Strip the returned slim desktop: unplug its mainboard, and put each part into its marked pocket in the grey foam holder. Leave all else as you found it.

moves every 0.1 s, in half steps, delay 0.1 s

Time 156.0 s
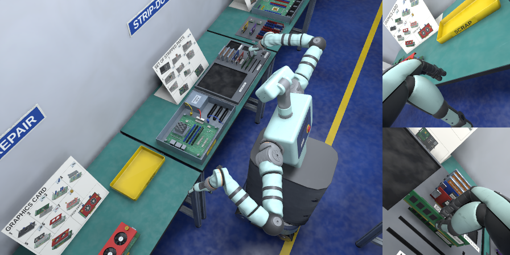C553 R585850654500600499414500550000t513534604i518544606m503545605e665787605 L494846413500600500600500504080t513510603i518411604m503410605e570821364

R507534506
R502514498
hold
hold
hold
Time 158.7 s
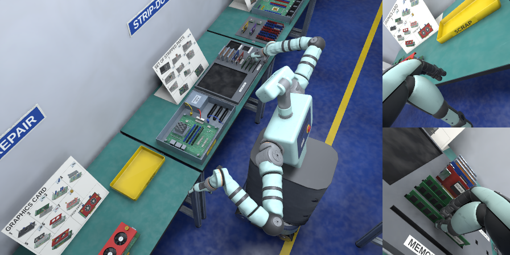C553 R587863656494600506416492554000t514534605i518544606m503545605e664787606 L494846412500600500600500504080t513510603i518411604m503410605e570821364

R500500500t501507498i499495498m500498499
Rt500501500i500500501m500500501
R502500500t500499500i500501500m500501500
Rt500499500i500502500m500502500
Rt500498499i500502499m500502499
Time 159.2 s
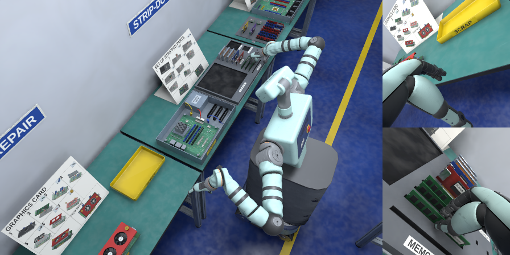C553 R587864657494600506416492554001t513532605i518545606m503546606e664788606 L494846412500600500600500504080t513510603i518411604m503410605e570821364

Rt500497500i500503500m500503500
Rt500495500i500505500m500505500
Rt500496500m500503500
Rt500496500m500502500
R500494498
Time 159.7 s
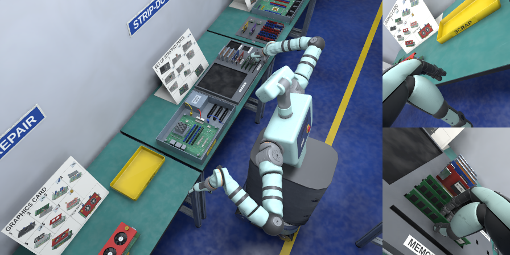C553 R587864657494600506416492554010t513528605i518551606m503550605e664788606 L494846412500600500600500504080t513510603i518411604m503410605e570821364

R500484498t499500500i499500500m500502501
R500468498t500501500
R495444495m500501500
R485426485t500501500
R462434464
